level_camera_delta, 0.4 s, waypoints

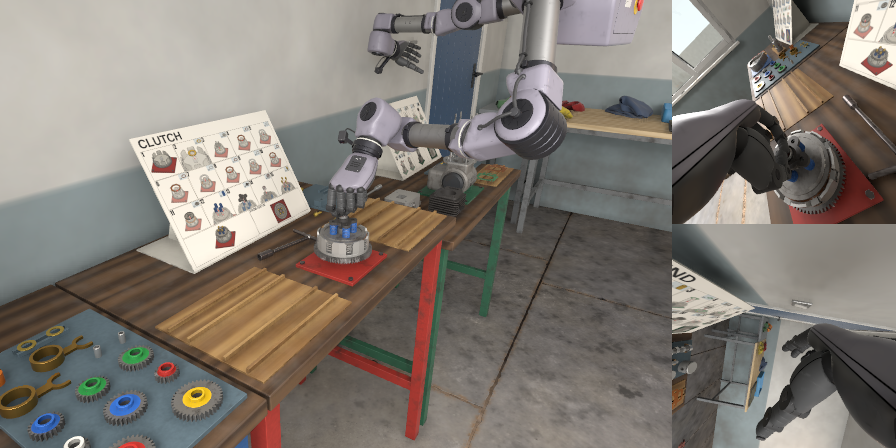R 310 154 1833, 89 45 12, -5 -16 99, 96, tips 15 -12 123, 26 105 124, 5 106 125, -16 106 122, -40 102 103. L 23 384 908, -1 100 0, 54 1 84, 0, tips 14 -41 106, 21 -48 107, 5 -45 63, -12 -43 56, -28 -40 51. Base. Camera 492, 1 40 92, 100 -2 0

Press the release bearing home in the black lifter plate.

R501499501t500500500i500500500 L500477500500500499500t502504501i501493501m500501506r500502505l501502505 B500500500
